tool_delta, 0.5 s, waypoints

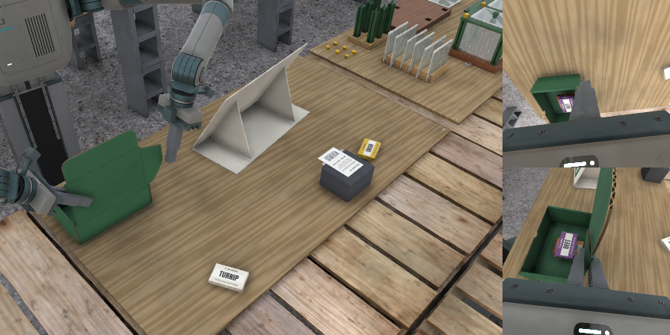R -409 939 887, 50 70 50, 71 0 -71, 8. L -206 928 1042, -23 95 -23, 72 1 -69, 0. Base. Camera 1083, 1 68 73, 100 -2 0

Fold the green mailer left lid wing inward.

R499500502500499500496 L488467513499490500501 B500500500
